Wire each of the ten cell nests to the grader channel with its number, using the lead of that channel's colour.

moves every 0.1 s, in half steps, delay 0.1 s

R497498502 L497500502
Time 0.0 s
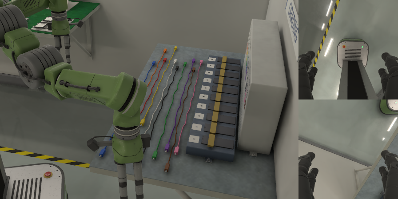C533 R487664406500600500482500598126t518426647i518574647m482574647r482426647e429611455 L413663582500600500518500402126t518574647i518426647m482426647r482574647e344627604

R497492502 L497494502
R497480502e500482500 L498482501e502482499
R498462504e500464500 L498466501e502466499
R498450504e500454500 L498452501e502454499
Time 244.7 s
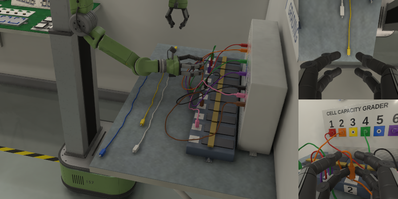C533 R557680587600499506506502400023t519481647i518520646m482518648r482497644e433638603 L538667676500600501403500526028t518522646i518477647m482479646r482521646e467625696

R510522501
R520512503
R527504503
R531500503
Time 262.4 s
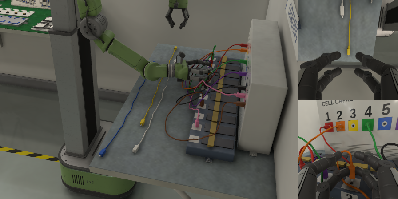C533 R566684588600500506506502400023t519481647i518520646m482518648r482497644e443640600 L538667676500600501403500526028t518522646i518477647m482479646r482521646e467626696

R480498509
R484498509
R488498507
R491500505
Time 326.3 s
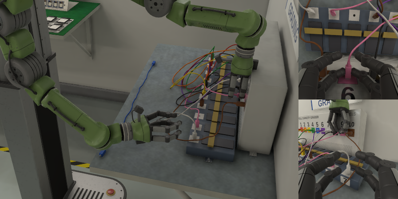C533 R523677481597499525525494403028t519478646i518522647m482522647r482478647e406633491 L577663508498600501522500597023t519519646i518480646m482489645r482512645e511594544

L490496503
hold
hold
hold
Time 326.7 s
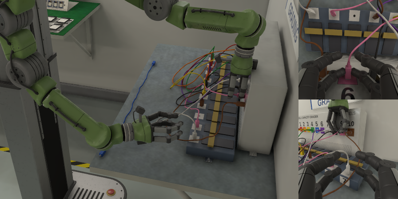C533 R524678480597499525525494403028t519478646i518522647m482522647r482478647e405633491 L576663508498600500522500598023t519519646i518480646m482489645r482512645e509597545

hold
R496498500
R494496501
hold
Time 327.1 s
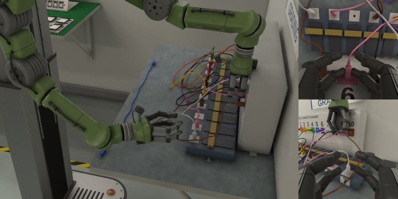C533 R523677480597499525525494403028t519478646i518522647m482522647r482478647e405633491 L576663508498600500522500598023t519519646i518480646m482489645r482512645e509597545

hold
hold
R500496500496496500500 Lm500509496r500490496
R499494498489488501500 Lm500501500r500499500
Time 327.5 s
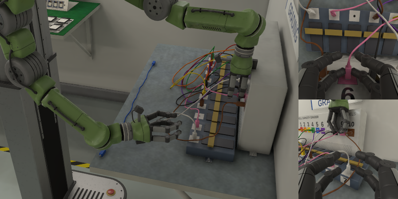C533 R523677481597499525525494403028t519478646i518522647m482522647r482478647e405633491 L576663508498600500522500598023t519519646i518480646m482489645r482512645e509597545

R501488493484480504500 Lt500501500i500499500m500499500r500501500
R502486492478474510500 Lt500502500i500498500m500499500r500501500
R506484490472470516500 L495494503t500503500i500497500m500498500r500502500
R506484490466468522500 L494486506501500502500
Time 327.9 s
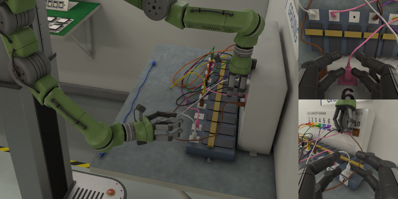C533 R523675480593506538538484409028t519478646i518522647m482522647r482478647e409632491 L575663508498600500522500598025t519520646i518480646m482486646r482514646e509597545

R506482487464470525500 L491478512504498507500t500501500i500501500
R507482489464472525500 L485476522507496512500i500501500m500496500r500504500
R506482490463474528500 L481474543510492517500m500495500r500505500
R505482493463476528500 L474478563511488519500m500495500r500505500
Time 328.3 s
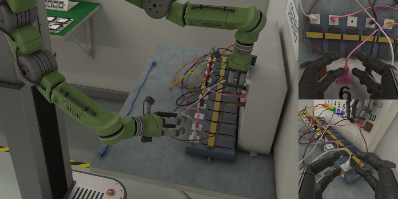C533 R525673477579532552560471426028t519478646i518522647m482522647r482478647e415629488 L574659510493600503521498598028t519522646i518479646m482484646r482516646e510595545

R505482493465480524500 L473486573503486505500i500499500m500496500r500504500e480538541
R504484495471486521500 L470496577494484490500m500497501
R503486498474488519500 L468498581493482483500
R503486498470488524500 L462498595497478490500
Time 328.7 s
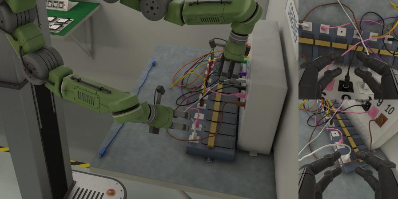C533 R526671475563558551576467443028t519478646i518522647m482522647r482478647e420625484 L569656524489599504511497599028t519522646i518478646m482479646r482521646e505602553

R502484496465488527500 L459500611500474500500
R494488497464490530500 L459504618500472500500
R483496498463492532500e516490496 L457504619501470497500e440518560
R463506503464494534500 L453506619501468495500
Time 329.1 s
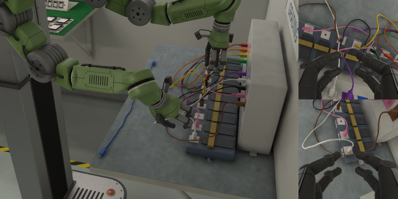C533 R525669474546580539586470458028t519478646i518522647m482522647r482478647e426622482 L561656546494600501493499600029t519522646i518478646m482478647r482522646e492611566

R445514508467496535500 L447508617501466493500
R431522512467496535500 L441514614500464488500
R428522511467496535500 L438516609500464484500
R425524510472496532500 L434518607500464484500
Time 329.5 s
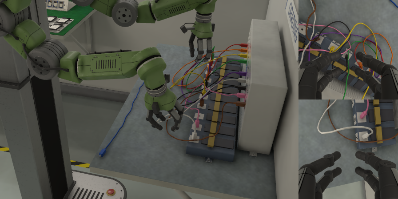C533 R514672475523596517593483467028t519478646i518522647m482522647r482478647e425620483 L550658570501600499469501595029t519522646i518478646m482478647r482522646e475617577

R425526510478494526500 L436520606502462487500
R425528510486496520500 L437522603503460489500
R424530509493498516500 L439526599501460490500
R423528510 L439530590503462494500
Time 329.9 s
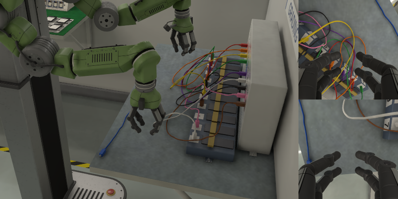C533 R498678476504600500596496472028t519478646i518522647m482522647r482478647e419618484 L537663593511599501444506582029t519522646i518478646m482478647r482522646e457623581

R423526510 L441536582503462498500
R422528508e426506508 L445544573501464502500
R422528508 L448550566499466505500
R426526508 L450552561498468508500
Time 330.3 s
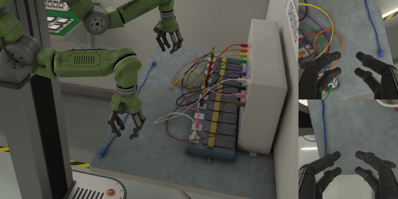C533 R481684478501600499596499472028t519478646i518522647m482522647r482478647e404618485 L524671611513599505423507564029t519522646i518478646m482478647r482522646e447627580

R433522508 L450552561496468509500
R446520506 L451554560496466509500
R463514503 L454550556496468509500
R480508502 L462542547496474509500
